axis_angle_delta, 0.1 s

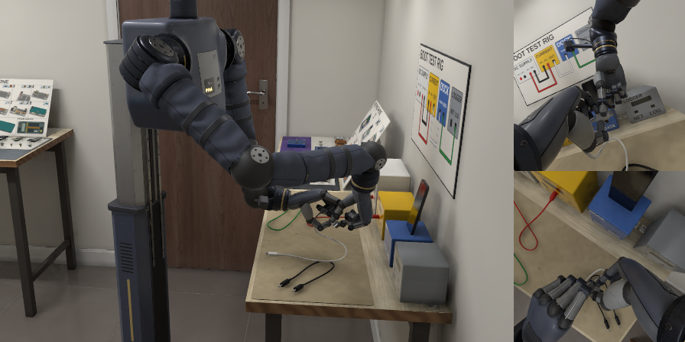R 469 -5 125, -75 4 -66, 64 30 -71, 0, tips 17 37 124, 18 56 126, 6 45 63, -10 43 56, -22 42 51. L 464 9 117, 75 -5 -66, -65 -27 -71, 6, tips 18 -31 107, 18 -60 108, 6 -44 74, -10 -40 66, -22 -39 59. Base. Camera 686 -1323 685, -30 90 -30, 95 32 1

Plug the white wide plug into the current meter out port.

right position: 0.0 0.0 0.0; gripper: 0.0; thumb: 0.2 1.4 -0.5; index: 0.1 -1.5 -0.6; middle: 0.0 0.0 0.0; ring: 0.0 -0.1 0.0; little: 0.0 0.0 0.0
left position: 0.0 0.0 0.0; gripper: 0.0; thumb: 0.1 -0.7 -0.4; index: 0.1 0.8 -0.5; middle: 0.0 0.0 -0.2; ring: 0.0 0.0 -0.2; little: 0.1 0.0 -0.2
base: 0.0 0.0 0.0
